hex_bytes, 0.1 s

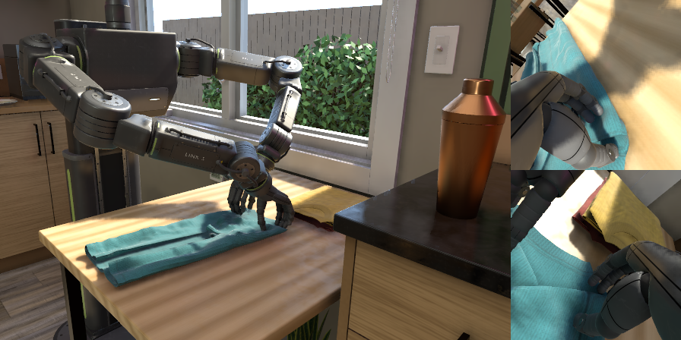R 46 404 902, 0 100 0, 79 0 62, 34, tips 13 16 105, 18 62 106, 3 63 106, -11 63 102, -23 65 92. L -26 402 1005, -1 100 0, 78 0 62, 34, tips 13 -16 104, 18 -63 105, 3 -63 105, -11 -63 102, -23 -65 91. Base. Camera 421, 1 28 96, 100 -2 0

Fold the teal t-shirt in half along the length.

8077FA80E8008008009448008008008008008008008008008008008008008008008007FF80E80080080092C800800800800800800800800800800800800800800800800800800
